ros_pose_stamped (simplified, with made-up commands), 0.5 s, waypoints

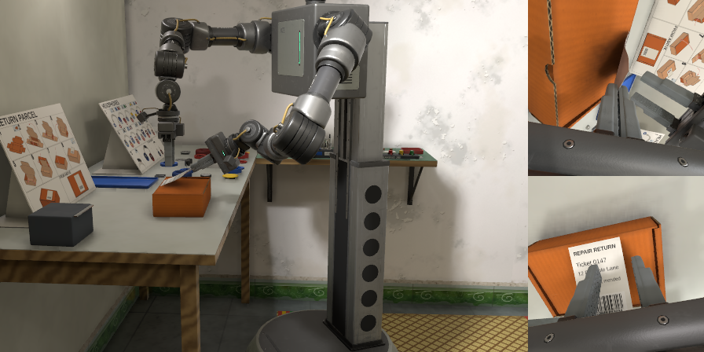R 525 -11 129, 1 5 -100, -33 -94 -5, 36. L 459 48 118, 73 -48 -49, 47 -17 87, 0. Base. Camera 816 1665 459, -33 -92 -22, -94 33 0
right_pose: {position: {x: 0.5253, y: -0.0108, z: 0.1293}, orientation: {x: -0.986, y: 0.167, z: 0.000, w: 0.027}}
right_gripper: {position: 0.0361}
left_pose: {position: {x: 0.4585, y: 0.0483, z: 0.1184}, orientation: {x: 0.733, y: 0.455, z: 0.212, w: 0.459}}
left_gripper: {position: 0.0000}
base: {forward: 0.0000, left: 0.0000, turn_left: 0.000}

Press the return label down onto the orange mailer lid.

right_pose: {position: {x: 0.5339, y: 0.0194, z: 0.0808}, orientation: {x: -0.986, y: 0.168, z: 0.000, w: 0.001}}
left_pose: {position: {x: 0.4482, y: 0.0528, z: 0.0824}, orientation: {x: 0.733, y: 0.455, z: 0.212, w: 0.459}}
